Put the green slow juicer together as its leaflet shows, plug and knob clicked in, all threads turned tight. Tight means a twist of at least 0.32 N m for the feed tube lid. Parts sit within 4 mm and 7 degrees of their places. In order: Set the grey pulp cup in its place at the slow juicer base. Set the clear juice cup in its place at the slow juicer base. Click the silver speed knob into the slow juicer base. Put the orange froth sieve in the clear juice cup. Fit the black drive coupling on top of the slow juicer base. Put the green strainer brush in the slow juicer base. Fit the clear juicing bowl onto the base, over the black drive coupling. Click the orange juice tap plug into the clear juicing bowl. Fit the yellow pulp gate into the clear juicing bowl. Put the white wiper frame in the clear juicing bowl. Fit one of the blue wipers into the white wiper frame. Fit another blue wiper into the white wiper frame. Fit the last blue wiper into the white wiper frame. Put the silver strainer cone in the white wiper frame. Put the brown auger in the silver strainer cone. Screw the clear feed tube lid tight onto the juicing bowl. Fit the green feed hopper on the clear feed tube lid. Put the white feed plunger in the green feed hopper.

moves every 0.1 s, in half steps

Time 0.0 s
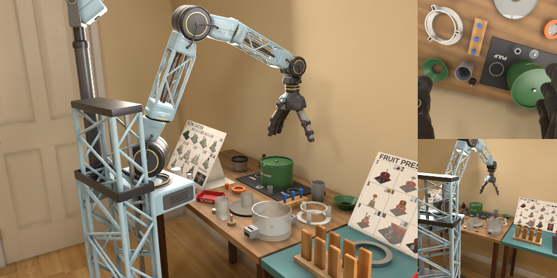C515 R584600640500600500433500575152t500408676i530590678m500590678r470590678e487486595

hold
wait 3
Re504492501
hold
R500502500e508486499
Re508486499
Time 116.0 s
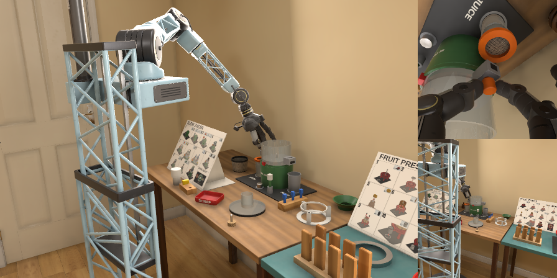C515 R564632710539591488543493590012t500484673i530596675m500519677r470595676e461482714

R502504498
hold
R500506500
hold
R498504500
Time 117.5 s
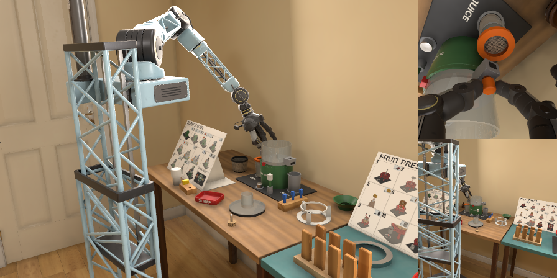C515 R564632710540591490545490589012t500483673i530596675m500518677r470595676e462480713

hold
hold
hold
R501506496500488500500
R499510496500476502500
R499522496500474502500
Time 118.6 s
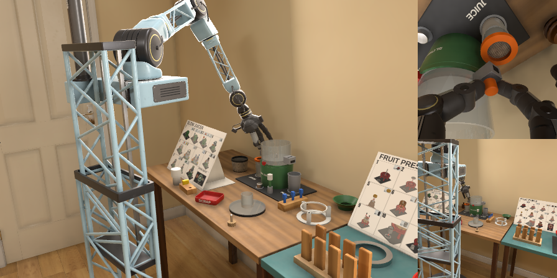C515 R563633710543590498526489596012t500486671i530596675m500521677r470595676e484467704

R507544497501502506500
R509536496501508506500
R509526496501512504500e467544524
R509518496502518502500e443554532
R509510498502522500500e433558532
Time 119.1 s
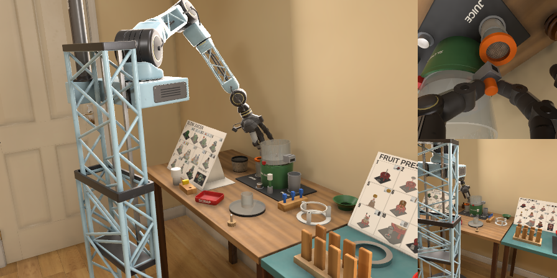C515 R563633710541591495535490593012t500486672i530595676m500521678r470594676e470475710

R509504498500524500500e440554526
R507502497500518500500
R502504498500510500500
R500506500t500527486
hold
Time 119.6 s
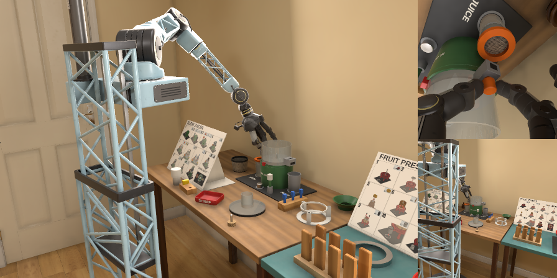C515 R564632710540591490546490588012t500484673i530595676m500519677r470594676e461482714

hold
hold
R500502500
R500500500
R500500498502502502500
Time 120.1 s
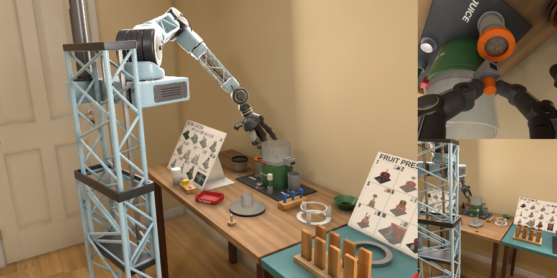C515 R564632710540591490546490588012t500484673i530595676m500519678r470594676e460482714

R498500498501504504500
R500504498502504502500
R500510500
R500500500500500500500
hold
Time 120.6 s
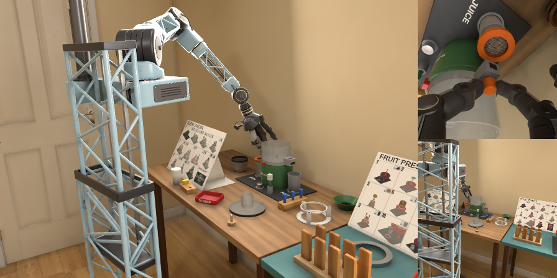C515 R563632710538592490548490587012t500484673i530595676m500519678r470594676e461481714

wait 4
Rt500525487m500456475
Rt500512495m500478491
Rt500499500m500499500
Rm500501500
R500502498t500499500
hold
Rt500498500m500500499
Rt500496500m500502500
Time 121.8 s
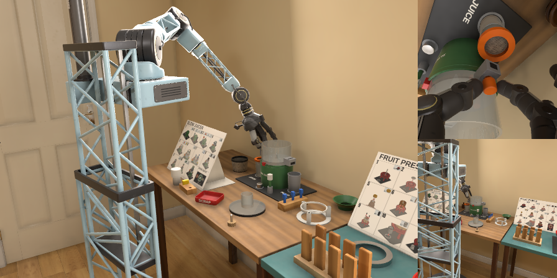C515 R563632709538592490548490587018t500481674i530595676m500522678r470594676e461481714

hold
Rm500502500
Rt500499500m500501500
Rt500498501i500514492r500515492
Rt500496502i500517491r500517491
R500500500501502504500i500517490r500517490
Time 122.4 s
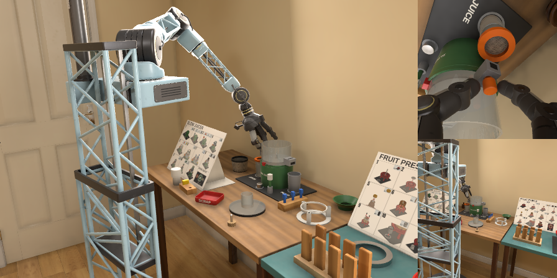C515 R563632709538592490548490587024t500477675i530608669m500524678r470607670e462481714

R502498500504504509500t500496501i500514491r500516489
R504498499508508514500t500497501i500512491r500512491
R506498499509510518500r500509493
R506498499512512523500i500506495r500505496
R506496501513514527500
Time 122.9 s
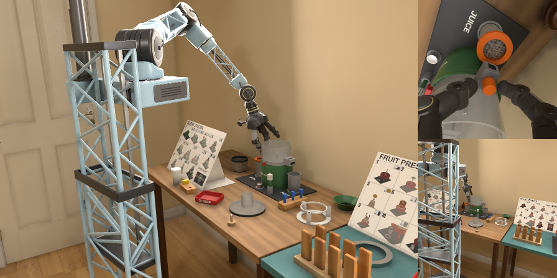C515 R564632710524597495556491582027t500474676i530622659m500524678r470622659e472477710

R506496499515514527500i500503498r500502498e574476471
R506498499516514525500r500502499
R504498501514512523500i500501499
R506498501511510520500
R504498499508506514500
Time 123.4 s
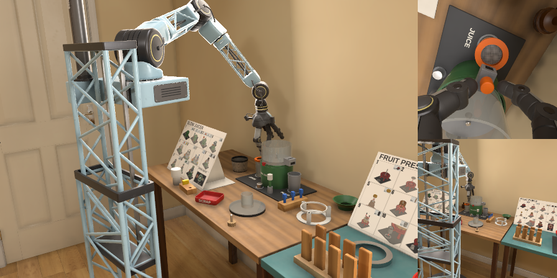C515 R565631710505600503566494575027t500474676i530623658m500524678r470624657e488473704

Ri500501499
hold
hold
hold
R500498502t500502500m500498500
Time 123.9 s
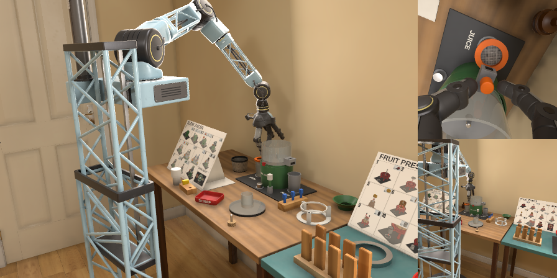C515 R565631710504600505566494575027t500474676i530624657m500524678r470624657e490472703

R497496504t500505500m500495500
R497496504500498498500
Rt500505500m500495500
Rt500501500m500495500
Rt500499500m500495500
Rt500501500m500499500
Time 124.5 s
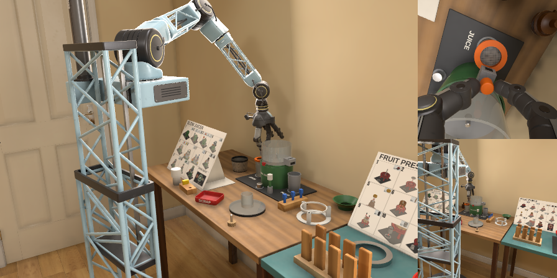C515 R565631710504600505565494575017t500477676i530624657m500518678r470624657e490471703

Rt500505499i500497503m500495498r500497503
Rt500507498i500493506m500494497r500493506
R501502496t500507498m500493497r500493506
Ri500492506r500492506
Ri500492506r500492506
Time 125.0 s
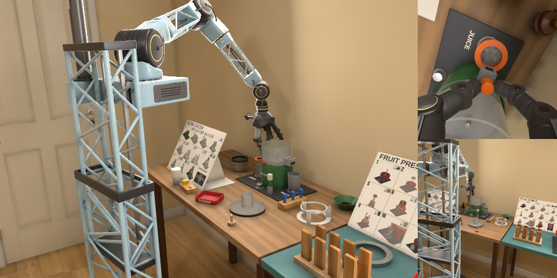C515 R565631710504600505565494575015t500480676i530616664m500518678r470616664e490471703

R500500498i500492506r500492506
Ri500492505r500492505
Ri500492505r500494504
hold
Ri500493504r500495503
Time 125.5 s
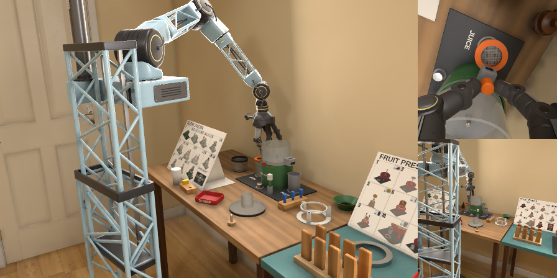C515 R565631710504600505565494575015t500480676i530606671m500518678r470607670e490471703

Rt500512495i500498501m500481492r500499501
Rt500523490m500466483
Rt500532483i500499501m500453471r500499500
Ri500495502r500499500
Ri500494503r500498501
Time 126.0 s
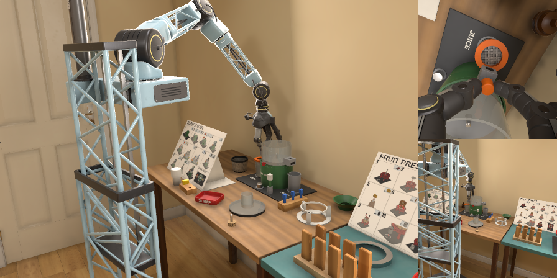C515 R565631710504600505565494575012t500481675i530601674m500517677r470604672e490471703

Rr500495503
Ri500496502r500494503
hold
hold
R500500498500500498500i500498501r500497501
